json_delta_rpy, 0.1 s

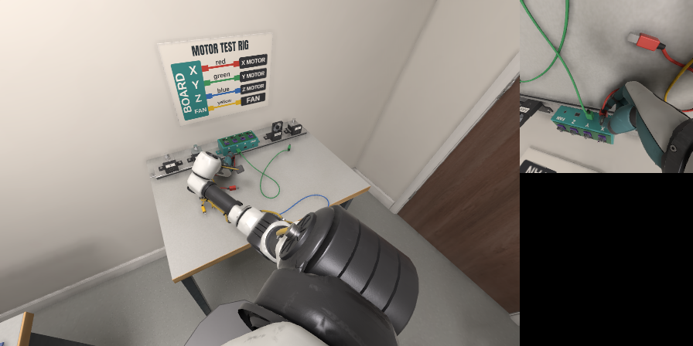R 491 -585 40, 33 -94 -10, -4 9 -100, 1, tips 15 36 124, 16 59 126, 7 45 64, -10 43 57, -22 42 52. Base. Head -58 45. Camera 52 -74 632, 35 -60 -72, -85 -53 3

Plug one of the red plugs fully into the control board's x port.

{"arm": {"grip": 0.00}}
